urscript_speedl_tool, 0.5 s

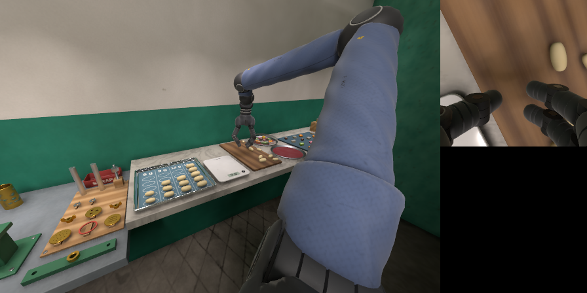R 139 323 819, -1 100 -1, 100 1 3, 26, tips 0 -25 177, 15 24 178, -15 23 179. Base. Head -56 22. Camera 405, 0 38 92, 100 0 0

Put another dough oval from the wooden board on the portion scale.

speedl(in_tool([0.089, 0.115, 0.032, 0.01, -0.01, -0.30]), a=5)
rq_move(212)
set_thumb([0.000, 0.000, 0.000])
set_index([0.000, 0.000, 0.000])
set_middle([0.000, 0.000, 0.000])
set_base([0.000, 0.000, 0.000])
set_head([0.00, 0.00])
